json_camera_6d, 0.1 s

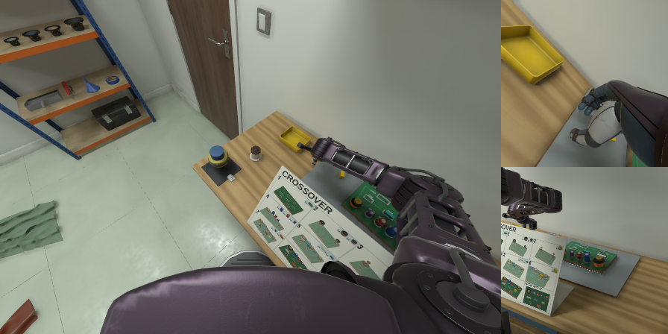R 291 -29 739, 0 54 84, 67 -62 40, 30, tips 12 18 104, 20 61 105, 5 60 105, -8 34 55, -18 33 50. Base. Camera 692, 0 -53 -85
{"arm": {"position": [0.291, -0.029, 0.739], "rotation": [-0.741, -0.567, 0.359, 0.671, -0.624, 0.401], "gripper": 0.030, "thumb": [0.012, 0.018, 0.104], "index": [0.020, 0.061, 0.105], "middle": [0.005, 0.060, 0.105], "ring": [-0.008, 0.034, 0.055], "little": [-0.018, 0.033, 0.050]}, "base": [0.000, 0.000, 0.000]}

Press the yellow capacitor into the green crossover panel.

{"arm": {"position": [0.295, -0.027, 0.736], "rotation": [-0.742, -0.570, 0.354, 0.671, -0.624, 0.400], "gripper": 0.030, "thumb": [0.012, 0.018, 0.104], "index": [0.020, 0.061, 0.105], "middle": [0.005, 0.060, 0.105], "ring": [-0.008, 0.034, 0.056], "little": [-0.018, 0.033, 0.049]}, "base": [0.000, 0.001, 0.002]}
